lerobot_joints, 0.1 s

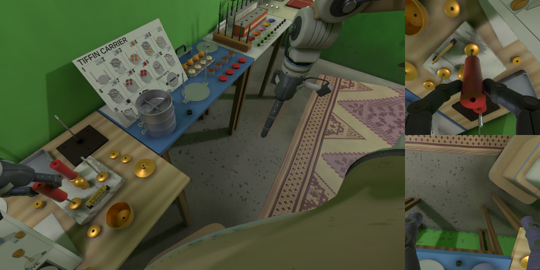R joints 133 62 -129 127 -78 14 30, 301 -386 229, 0 1 -100, -49 87 1, 126, tips 0 -74 146, 0 74 147. L joints 110 32 -117 112 -64 -2 68, 413 232 177, 19 -3 -98, 17 99 0, 22, tips 0 20 146, 0 -19 146. Torso joints 513. Base. Camera 85 -36 623, 52 -28 -81, -48 -88 0
{"right_j1.pos": 132.9, "right_j2.pos": 62.0, "right_j3.pos": -129.1, "right_j4.pos": 126.7, "right_j5.pos": -78.0, "right_j6.pos": 14.3, "right_j7.pos": 30.0, "right_grip.pos": 100, "right_thumb_x.pos": 0.0, "right_thumb_y.pos": -74.4, "right_thumb_z.pos": 146.1, "right_index_x.pos": 0.0, "right_index_y.pos": 73.7, "right_index_z.pos": 146.7, "left_j1.pos": 109.7, "left_j2.pos": 32.3, "left_j3.pos": -117.3, "left_j4.pos": 111.9, "left_j5.pos": -64.1, "left_j6.pos": -2.4, "left_j7.pos": 67.9, "left_grip.pos": 18, "left_thumb_x.pos": 0.0, "left_thumb_y.pos": 20.2, "left_thumb_z.pos": 145.9, "left_index_x.pos": 0.0, "left_index_y.pos": -18.9, "left_index_z.pos": 146.4, "t1.pos": 512.6, "forward.pos": 0.0, "left.pos": 0.0, "turn_left.pos": 0.0}

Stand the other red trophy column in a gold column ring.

{"right_j1.pos": 133.0, "right_j2.pos": 62.0, "right_j3.pos": -129.1, "right_j4.pos": 126.7, "right_j5.pos": -78.1, "right_j6.pos": 14.4, "right_j7.pos": 30.0, "right_grip.pos": 100, "right_thumb_x.pos": 0.0, "right_thumb_y.pos": -74.4, "right_thumb_z.pos": 146.1, "right_index_x.pos": 0.0, "right_index_y.pos": 73.6, "right_index_z.pos": 146.8, "left_j1.pos": 104.9, "left_j2.pos": 31.5, "left_j3.pos": -120.2, "left_j4.pos": 110.1, "left_j5.pos": -59.8, "left_j6.pos": -7.4, "left_j7.pos": 66.2, "left_grip.pos": 6, "left_thumb_x.pos": 0.0, "left_thumb_y.pos": 9.1, "left_thumb_z.pos": 142.1, "left_index_x.pos": 0.0, "left_index_y.pos": -2.3, "left_index_z.pos": 140.3, "t1.pos": 512.1, "forward.pos": 0.1, "left.pos": -0.2, "turn_left.pos": 0.0}
